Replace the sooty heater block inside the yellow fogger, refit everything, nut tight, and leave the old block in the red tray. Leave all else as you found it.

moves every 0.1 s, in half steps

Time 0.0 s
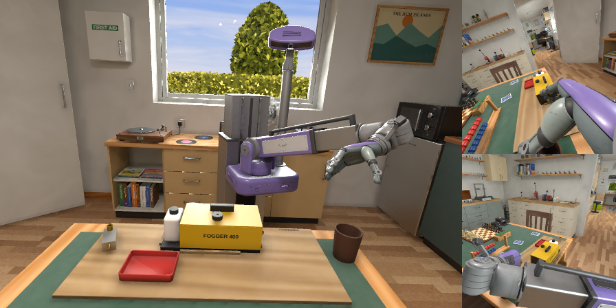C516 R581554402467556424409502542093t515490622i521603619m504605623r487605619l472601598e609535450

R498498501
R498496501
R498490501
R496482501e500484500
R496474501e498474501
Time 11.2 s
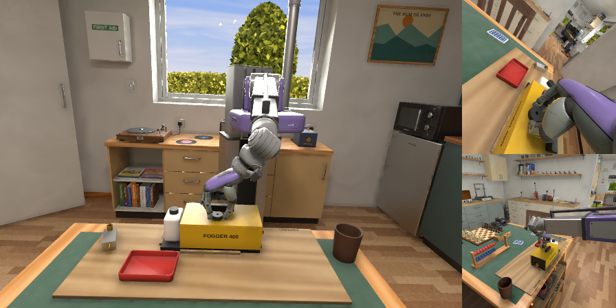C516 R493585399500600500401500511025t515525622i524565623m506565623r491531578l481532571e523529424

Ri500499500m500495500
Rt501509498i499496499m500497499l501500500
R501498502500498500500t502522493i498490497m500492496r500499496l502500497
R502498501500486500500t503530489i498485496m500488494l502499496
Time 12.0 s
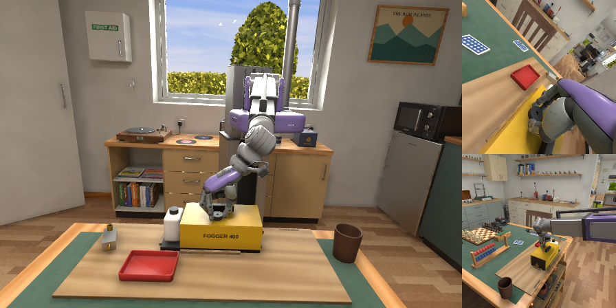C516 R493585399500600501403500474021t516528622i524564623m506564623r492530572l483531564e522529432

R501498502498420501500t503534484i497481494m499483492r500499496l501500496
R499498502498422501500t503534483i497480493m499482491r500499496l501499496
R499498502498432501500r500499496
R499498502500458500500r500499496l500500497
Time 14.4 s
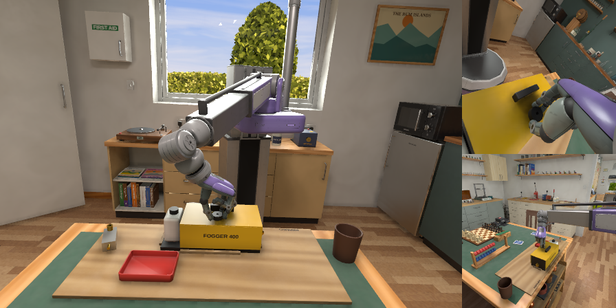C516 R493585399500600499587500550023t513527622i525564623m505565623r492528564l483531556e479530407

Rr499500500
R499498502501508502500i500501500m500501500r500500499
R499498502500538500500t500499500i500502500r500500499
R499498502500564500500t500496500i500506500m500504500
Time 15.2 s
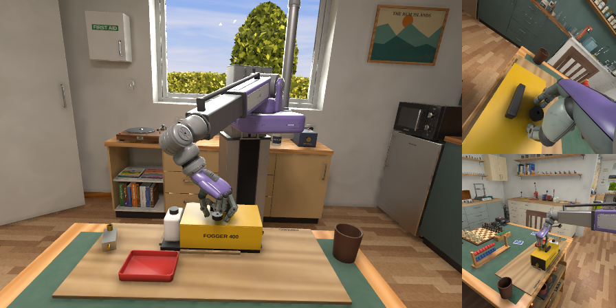C516 R493585399499600501595501468042t515519622i524575623m506577622r491530573l483530563e475530424

R501496502498614501500r500501503l499502505
R501498502498614501500r500501503l499502505
R501498502498614501500r500501503
R501498502498612501500r500501503
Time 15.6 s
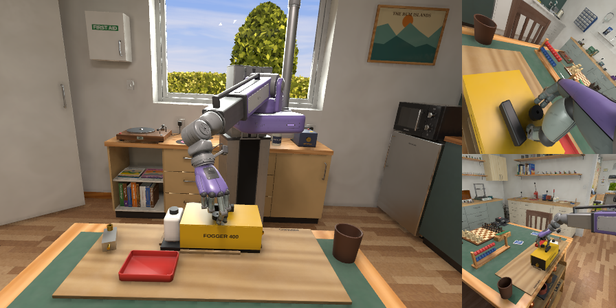C516 R492585399501600502542501409043t515519622i524576623m506576623r491531576l481532568e485529443

R501498502497610503500l501500502
R501498502497606503500l501500502
R502496501497602503500
R504498501499596502500
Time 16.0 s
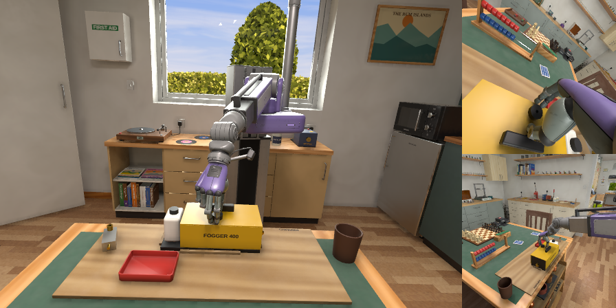C516 R493585400501600501470501405042t515519622i524576623m506576623r492532578l482532570e502529450

R504498499499598502500l500500501
R502498499499604502500
R499496498499608502500
R498498499501612502500
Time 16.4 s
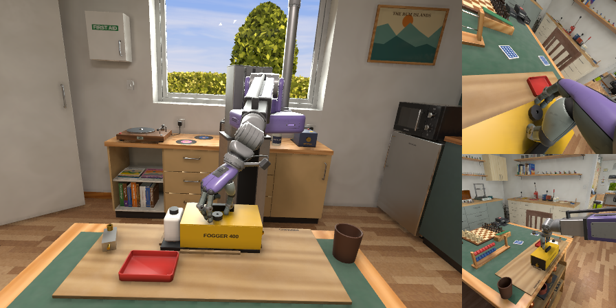C516 R493585400501600499414501450042t515519622i524576623m506576623r492532578l482532570e517529443

R498498499501614504500
R500496500503614503500t500501500m500499500
R500496500502612501500t500504500i500496500m500496500
R500498500502614499500t500505500m500495500
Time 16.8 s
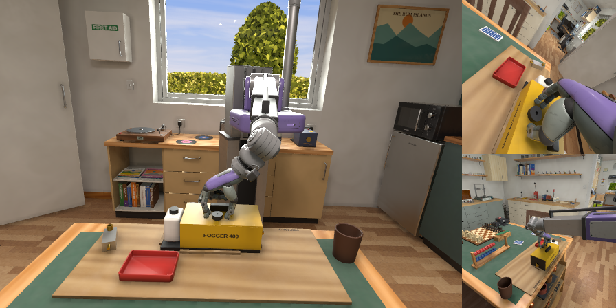C516 R493585400501600499404501527038t515521622i524574623m506574623r492532578l482532570e523529423

R500498500502614501500i500496500m500495500
R500498500502614501500t500504500i500496500m500495500
R500496500502598499500t500504500i500496500m500495500
R500496500502574499500t500504500m500495500
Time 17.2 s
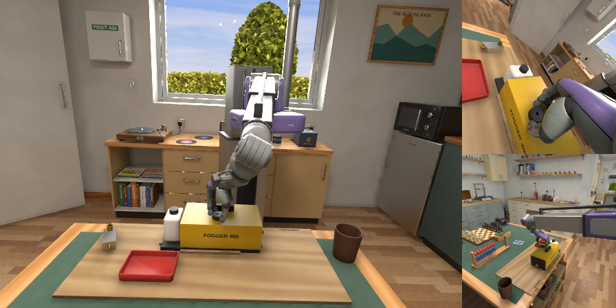C516 R493585399500600499447501585029t515525622i524569623m506568623r492532578l482532570e516530404

R500498500502546499500t501500500i500496500m500495500
Rt500499500i500496500m500495500
R499498502m501500500
Ri500496500m500501500
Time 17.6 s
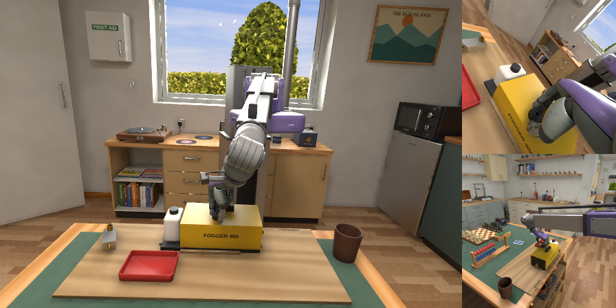C516 R493585399500600500459500591026t515524622i524566623m507566623r492532578l482532570e512530400

Ri500496500
R500498500500480500500
R500498500500456500500t501507499i499498500m500496499r500499499
R501498502500426500500t501512497i499496499m500493498r500499496l501499497
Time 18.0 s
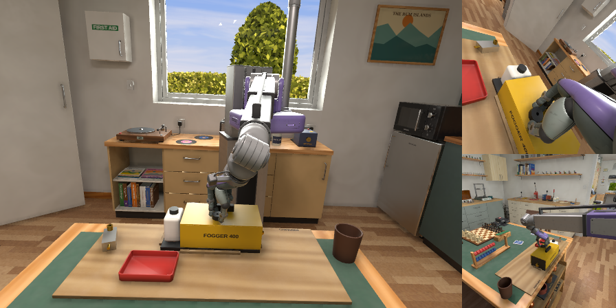C516 R492585399500600500441500581024t515526622i524564623m506565623r492531578l482532570e514530402

R501498502500402500500t501515495i499494498m500492497l502499496
R501498504500390500500t500516495i499493498m500493497r500499496
R501498504500386500500t500517495i499492498m500492497r500499496l502500496
R501496504498386501500t500519494i498491498m499491497r500499496l501499496
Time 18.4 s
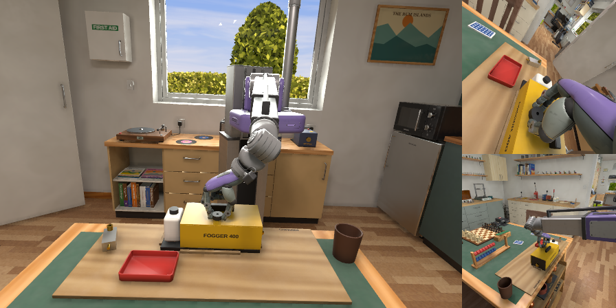C516 R493585399501600501401501517021t517528622i524563623m507564622r492530574l483531565e523530420

R501498504498386501500r500499496l501499496
R501498504498386501500t499518494r500499496l501499496
R501498504498386501500r500499496l501500497
R499498504498390501500
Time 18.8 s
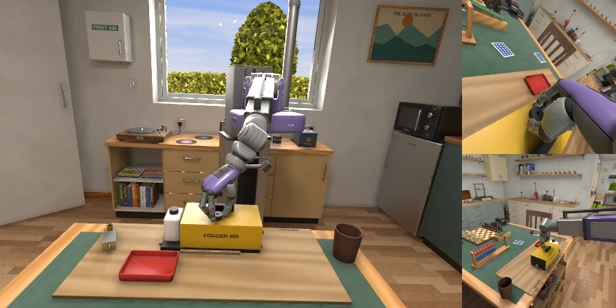C516 R493585399500600501420501441021t517528622i523564623m506564623r492529570l484530560e519529440

R499498504498396501500t498517494r500499496l500500498
R499498504498400499500
R497498505498404499500t497516494r500500496l500501498
R497498505498404499500
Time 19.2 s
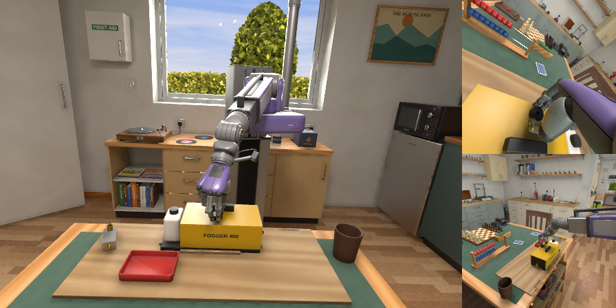C516 R493585399499600501477500403021t516529621i523565623m506565623r492528566l483530558e505529450

R497498505499400498500
R497498503499394498500i499489497m500489496r500500497
R497498503499390498500
R497498503499388498500
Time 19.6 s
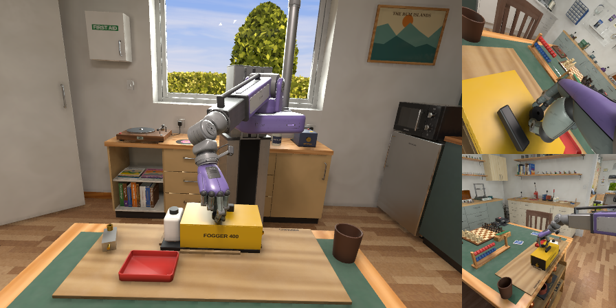C516 R493585399499600500541501409021t515529621i524564623m506565623r492528565l483531557e489529445

R496498501501386498500
R496498501501386498500
R496498501501386498500
R496498501502384499500
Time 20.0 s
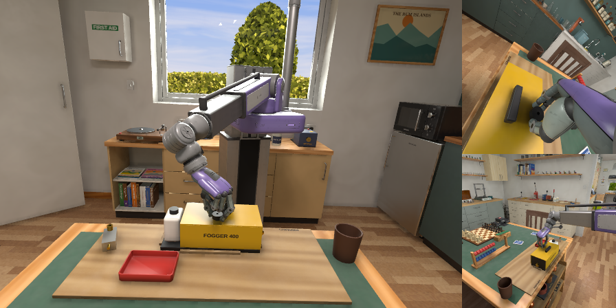C516 R493585399499600499597500476021t514529621i524564623m506565623r492528565l483531557e476530428

R498498501502386499500
R498498501502390499500t499512496i499493498m500491496
R498498501502406499500t500504499i500498500m500497499r500500499
R498498501502428499500t501500500i500501500m500501500r500500501
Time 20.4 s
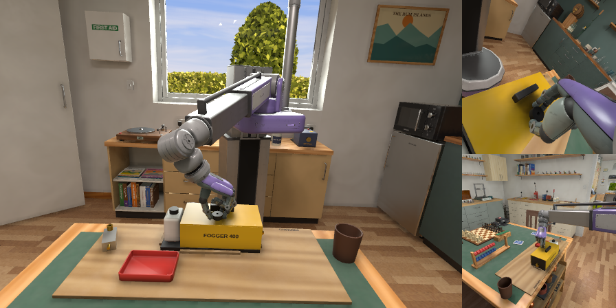C516 R493585399500600499589500546022t514528621i524564623m506566623r492528565l483531557e478530409

R500496500502462501500i500501500r499500500
R500496500502494501500t500499500i500501500m500501500r500500499
R501498502502526499500i500501500m500501500r500500499
R499498502500552500500t499497500i500503500m500503500
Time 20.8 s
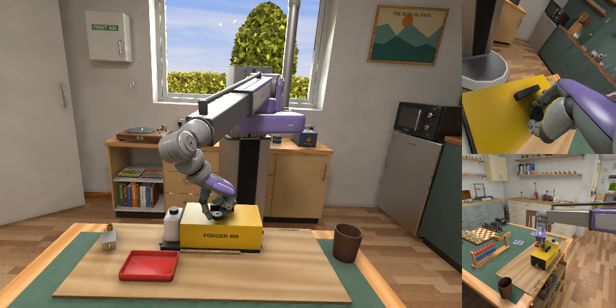C516 R493585399500600500590500544025t515526622i524566623m506568623r492528565l483531557e479530406

R501498502500580500500t499494500i500507500m500508500r500500503l500500503
R501498502500600500500t500492500i500509500m500509500r499501505l499500505
R501498502500610500500t500495500m500506499r499501505l499501510
R499498502498614501500i499504500l499501506
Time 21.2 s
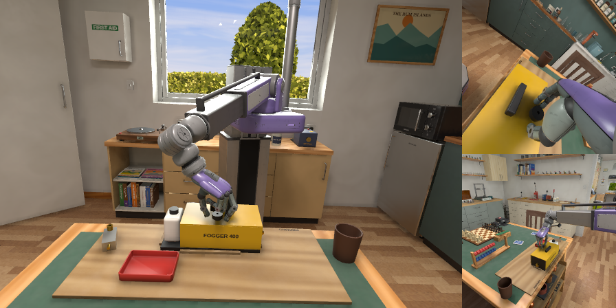C516 R493585399499600501597501476041t514520622i524575623m506576623r492529571l482531563e475530422

R501498502498614499500r500501503
R501496502498614499500r500501503l500501502
R501496502498614501500r500501503l500501503
R501498502499612502500r500501503
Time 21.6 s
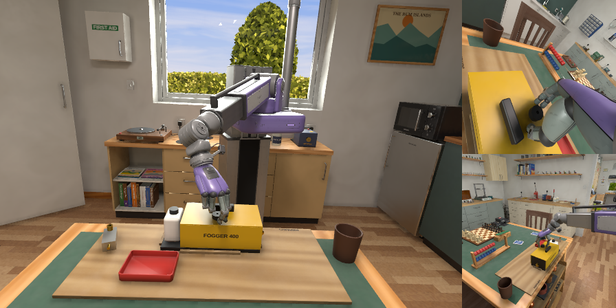C516 R493585399501600502549501413042t514519622i523575623m506576622r492530574l482532566e484529441

R501498502497610503500r500501503l500501502
R502498501497608503500r500501503l500500502
R502496501497604503500l501500503
R502498499499596502500l501500503
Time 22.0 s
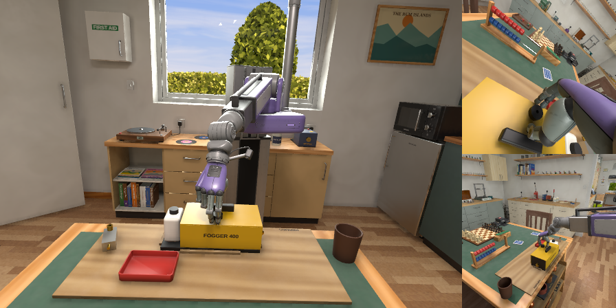C516 R493585400501600501476501403041t514520622i523575623m506576622r492532578l482532569e501528450

R502498499499598502500
R500498500499602502500l500500501
R500498500499606502500
R500498500501610502500
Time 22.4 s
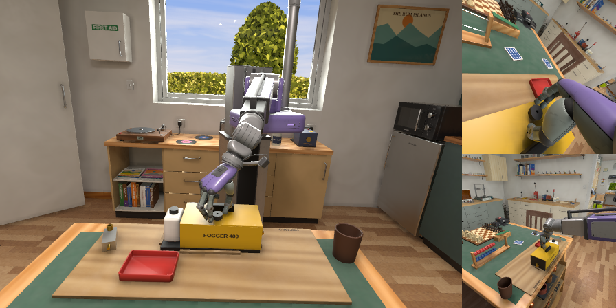C516 R493585400501600500418501443041t514520622i523575623m506576622r492532578l482532570e515529444

R499498498501614502500
R499496498501614504500
R500496500502614501500t501502500i500497500m500498500
R500498500502614501500t501504500i500495500m500496500
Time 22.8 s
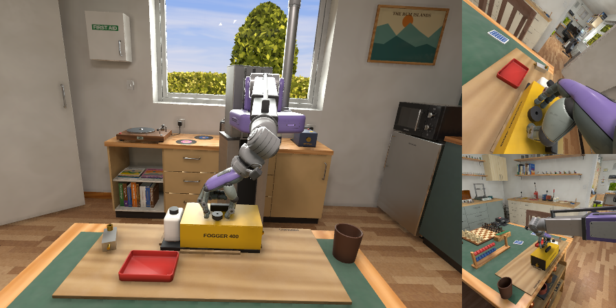C516 R493585400501600499402501520039t515520622i523574623m506575622r492532578l482532570e523529425

R500498500502614501500
R500498500502614499500t500504500i500495500m501496500
R500498500502604499500t500503500i500495500m501496500
R500498500504586499500t500503500i500495500
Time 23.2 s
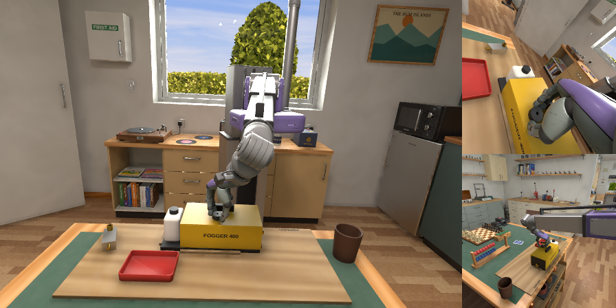C516 R493585399499600499443501582030t515524622i523568623m507570622r492532578l482532570e517530405

R498496501504558499500t500503500i500495500m500496500
R499496502502528499500t500504500i500495499m500496500
Rt500504500i500494499
R501498502t500499500i500499500m500496501
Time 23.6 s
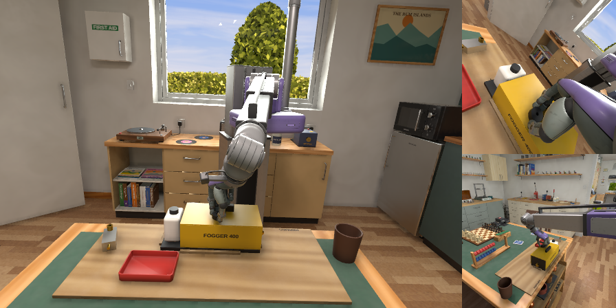C516 R493585399499600500459500591024t515526622i524564623m507566622r492532578l482532570e512530400

Ri500501501m500496501
R501498502500488500500m500498500
R501500502500466500500t500509498i499496499m499498498r500499499
R500500500500438500500t501515496i499493498m499495497r500499496l501499496
